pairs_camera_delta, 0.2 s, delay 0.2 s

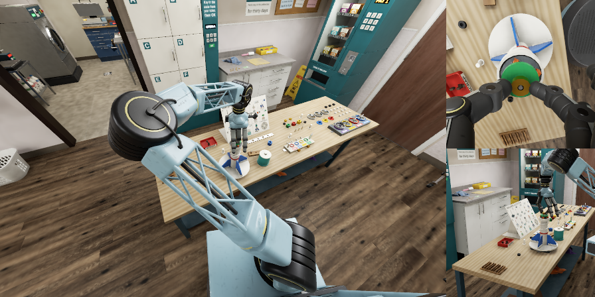R 75 -62 852, 0 68 74, 11 73 -67, 22, tips 0 -24 175, 30 94 176, 0 21 178, -30 95 177. Base. Camera 877, 0 -68 -74

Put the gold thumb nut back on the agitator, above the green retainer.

position x=-2 y=+0 z=+0 rotation rx=-0.3 ry=+24.1 rz=+26.6 grip=+2 thumb thumb_x=+0 thumb_y=-1 thumb_z=+0 index index_x=+0 index_y=+0 index_z=+0 middle middle_x=+0 middle_y=+0 middle_z=+0 ring ring_x=+0 ring_y=+0 ring_z=+0 | base forward=+0 left=+0 turn_left=+0.0
